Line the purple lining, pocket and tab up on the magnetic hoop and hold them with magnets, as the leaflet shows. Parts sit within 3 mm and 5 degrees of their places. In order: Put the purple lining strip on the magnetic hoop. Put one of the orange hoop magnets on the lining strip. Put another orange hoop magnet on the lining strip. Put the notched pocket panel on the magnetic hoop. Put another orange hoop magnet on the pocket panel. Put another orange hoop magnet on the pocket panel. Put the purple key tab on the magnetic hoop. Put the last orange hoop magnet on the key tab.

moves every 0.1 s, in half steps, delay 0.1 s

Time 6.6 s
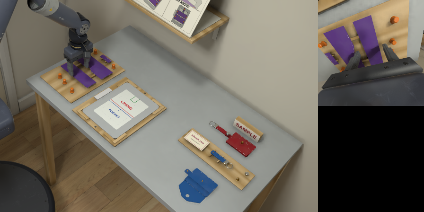C546 R454792569500600500431500427069e415668531

R497520499
R499512498500500500460
R499506498500500500460
R499502498500500500460
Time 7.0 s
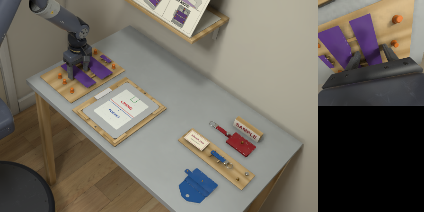C546 R453797569500600500432500427064e416671533

R500500500500500500460
R500500500500500500490
R499500498500500500490
R499500498500500500490
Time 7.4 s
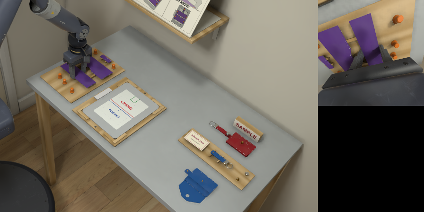C546 R453797569500600500432499427049e417671533

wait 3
R499490498
R501476497
R514458490
R529450479
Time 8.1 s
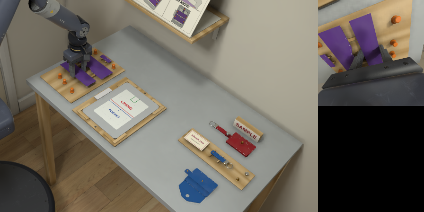C546 R454794568500600500432499427049e416670532

R555458460
R580470442
R594484433
R596492433
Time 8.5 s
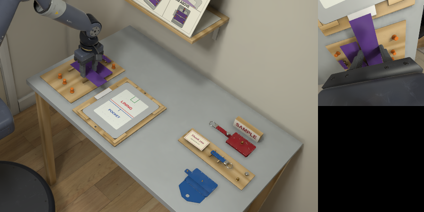C546 R468786558499600500432499427049e418667524

R596498433
R598500430
R593502434
R581506444501500497500
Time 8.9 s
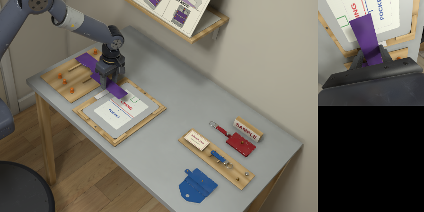C546 R489786543499600500432499427049e429672517

R569512452
R557516460
R541520471
R527522479
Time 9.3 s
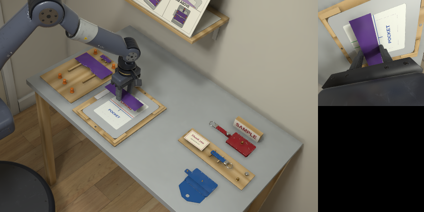C546 R503789533500600500432500427049e438679512

R513520488
R505514494
R499510498
R498506501
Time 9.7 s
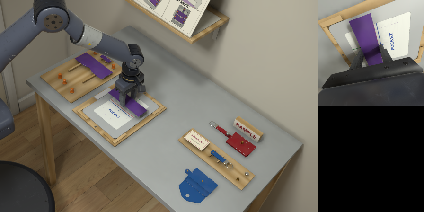C546 R506793531500600500432500427049e442683511

R498502501
hold
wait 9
R496504501
R496508501
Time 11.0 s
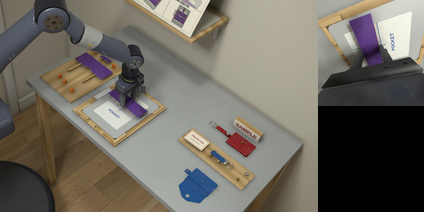C546 R506794531500600500432500427049e442683511

R496512501
R498512501
R498510501
R500508500
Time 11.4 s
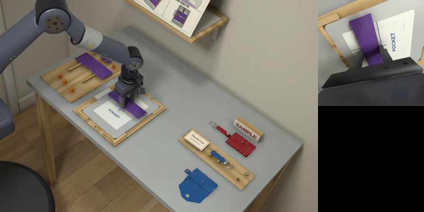C546 R506796532500600500432500427049e443684512

R499506498
R499502498500500500510
R497500499500500500508
hold
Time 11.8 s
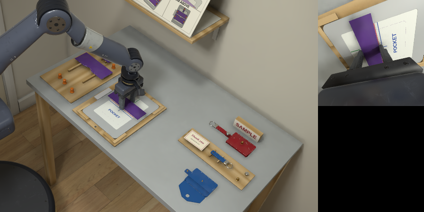C546 R506798532500600500432500427050e443685512

hold
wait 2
R499488498
R497478499
R488464502
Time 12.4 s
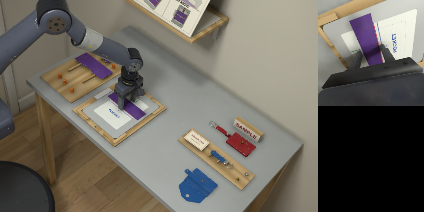C546 R506797532500600500432500427057e443685512

R473454506500500500473
R445454513
R415466518
R400480521
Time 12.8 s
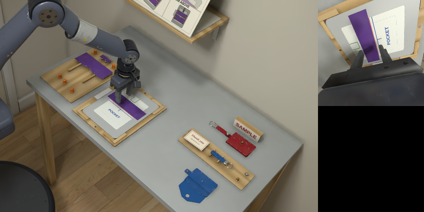C546 R500788533500600500432500427043e436677512

R392488523
R390494523
R394498522
R406502521
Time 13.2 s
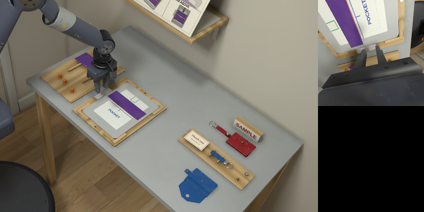C546 R477786538501600500432500427030e423666513

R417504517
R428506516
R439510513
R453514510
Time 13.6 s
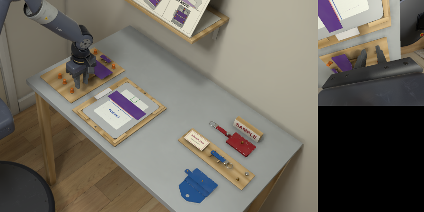C546 R458787543501600500432500427030e414661515

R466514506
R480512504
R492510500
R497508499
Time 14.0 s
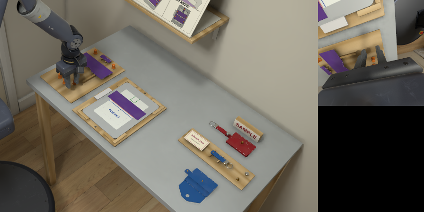C546 R451790545500600500432500427030e412661517

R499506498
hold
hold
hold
